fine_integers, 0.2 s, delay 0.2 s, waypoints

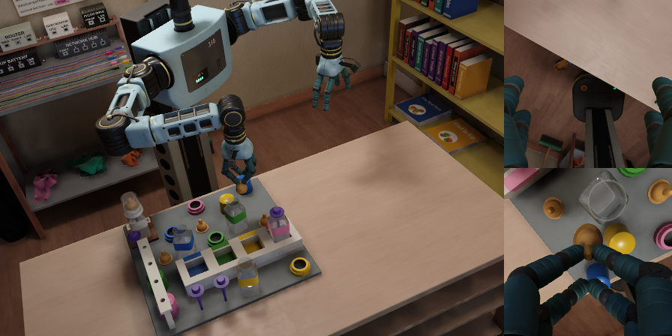R 455 -269 164, -2 0 -100, -87 -50 2, 4, tips 19 -9 130, 19 11 131, -19 6 130, -19 -6 130. L 539 91 253, 0 0 -100, 0 -100 0, 112, tips 19 66 131, 19 -66 131, -19 -66 131, -19 66 131. Base. Camera 1221 -1055 1107, -52 56 -64, 79 60 -11
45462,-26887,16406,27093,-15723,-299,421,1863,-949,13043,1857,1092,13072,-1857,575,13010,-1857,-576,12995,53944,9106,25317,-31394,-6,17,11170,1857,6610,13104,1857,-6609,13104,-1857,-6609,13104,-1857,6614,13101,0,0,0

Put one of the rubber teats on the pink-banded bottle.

57419,-29604,20251,27096,-15946,-36,0,1863,-187,12689,1857,-221,12503,-1857,-493,12499,-1857,487,12488,53936,9157,25329,-31410,-5,13,11170,1857,6611,13104,1857,-6608,13104,-1857,-6609,13104,-1857,6614,13101,-24,-38,2
